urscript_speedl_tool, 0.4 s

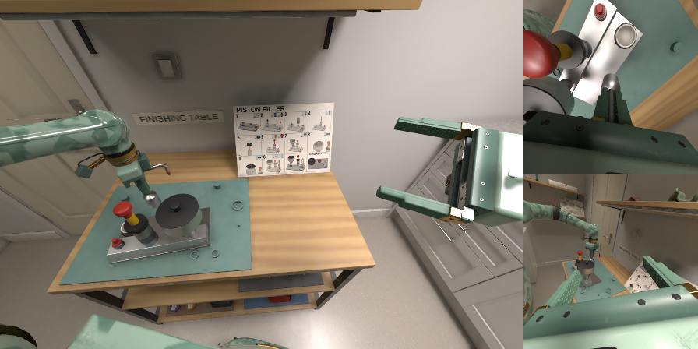R 197 181 213, -87 7 48, 42 -39 82, 110. L -349 441 371, -1 100 1, -52 -1 85, 10. Base. Camera 626, 0 71 70, 100 0 0

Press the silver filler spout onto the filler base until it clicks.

speedl(in_tool([0.000, 0.000, 0.000, 0.00, 0.00, 0.00]), a=5) # right
rq_move(0) # right
speedl(in_tool([0.087, -0.012, -0.004, 0.00, 0.00, -0.73]), a=5) # left
rq_move(255) # left
set_base([0.000, 0.000, 0.000])
